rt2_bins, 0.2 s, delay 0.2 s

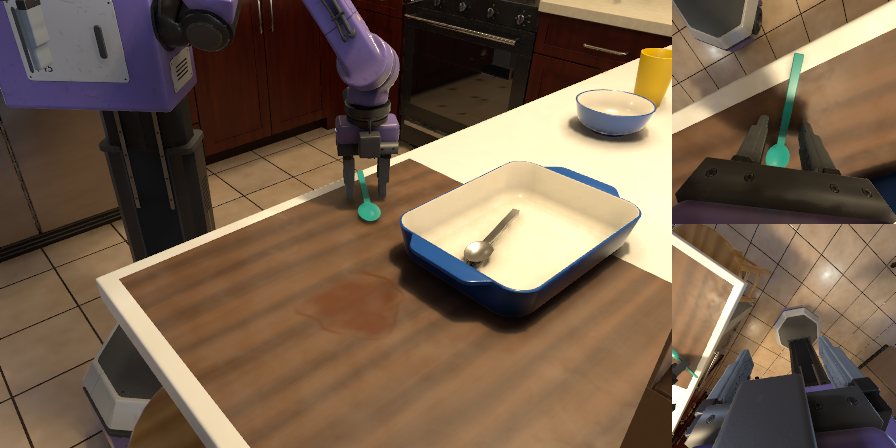R 416 80 1190, 0 0 -100, 0 -100 0, 94. L 277 543 938, 0 0 -100, -17 99 0, 44. Camera 1085 581 1398, -83 -9 -55, -10 99 -1

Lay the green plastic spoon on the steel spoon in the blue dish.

0 128 128 128 128 128 128 0 128 128 128 128 128 128 136
